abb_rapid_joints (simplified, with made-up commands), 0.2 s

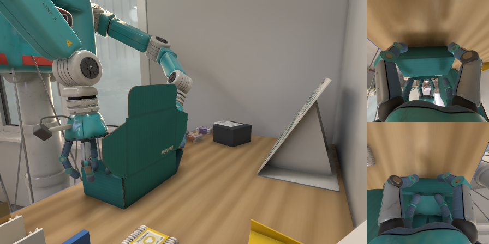R joints 84 37 -124 96 78 -38 -42, 411 -205 863, 5 0 -100, -57 82 -3, 48, tips 0 -32 123, 32 0 123, 0 30 121, -32 0 123. L joints 59 30 -86 69 107 -40 -114, 466 54 864, -4 -57 -82, 82 45 -35, 100, tips 0 57 123, 57 0 123, 0 -57 123, -57 0 123. Torso joints 591. Base. Camera 747 -558 1057, -33 92 -20, 94 33 -2
T_ROB_R: MoveAbsJ [83.8,37.4,-123.6,96.4,77.9,-38.2,-42.2], v10, fine, tool0;
T_ROB_R: g_MoveTo 48.4;
T_ROB_R: Set_thumb [0.0,-32.3,122.8];
T_ROB_R: Set_index [32.4,0.0,122.9];
T_ROB_R: Set_middle [0.0,29.6,121.2];
T_ROB_R: Set_ring [-32.0,0.0,122.6];
T_ROB_L: MoveAbsJ [59.1,29.8,-85.5,68.6,106.9,-39.8,-113.8], v10, fine, tool0;
T_ROB_L: g_MoveTo 99.8;
T_ROB_L: Set_thumb [0.0,56.6,123.5];
T_ROB_L: Set_index [56.6,0.0,123.0];
T_ROB_L: Set_middle [0.0,-56.6,123.1];
T_ROB_L: Set_ring [-56.6,0.0,123.0];
Set_torso [591.4];
Set_base [0.0,0.0,0.0];

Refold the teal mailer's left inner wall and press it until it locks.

T_ROB_R: MoveAbsJ [83.3,37.1,-123.5,95.8,77.6,-38.5,-41.9], v20, fine, tool0;
T_ROB_R: g_MoveTo 54.1;
T_ROB_R: Set_thumb [0.0,-32.5,122.9];
T_ROB_R: Set_index [32.9,0.0,122.8];
T_ROB_R: Set_middle [0.0,35.1,124.2];
T_ROB_R: Set_ring [-32.8,0.0,122.9];
T_ROB_L: MoveAbsJ [59.2,29.7,-85.5,68.4,106.9,-39.9,-113.8], v10, fine, tool0;
T_ROB_L: Set_thumb [0.0,56.5,123.5];
T_ROB_L: Set_index [56.9,0.0,122.7];
T_ROB_L: Set_middle [0.0,-56.9,122.8];
T_ROB_L: Set_ring [-56.9,0.0,122.7];
Set_base [0.1,0.0,0.0];
